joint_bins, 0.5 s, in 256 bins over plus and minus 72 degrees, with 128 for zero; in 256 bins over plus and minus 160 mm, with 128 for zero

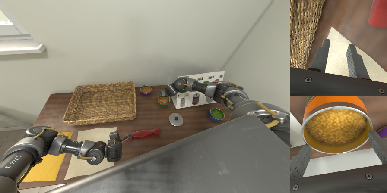R joints 45 45 -68 89 -50 -46 -61, 562 -358 108, 43 -10 -90, 21 98 -1, 100. L joints 52 19 -128 115 20 -92 17, 364 100 96, 62 2 -79, -79 -1 -62, 30. Torso joints 929. Base. Camera 115 -21 816, 56 -19 -80, -32 -95 0

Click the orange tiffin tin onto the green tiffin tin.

128 128 128 127 130 128 127 231 128 128 129 128 128 128 127 71 127 128 128 128
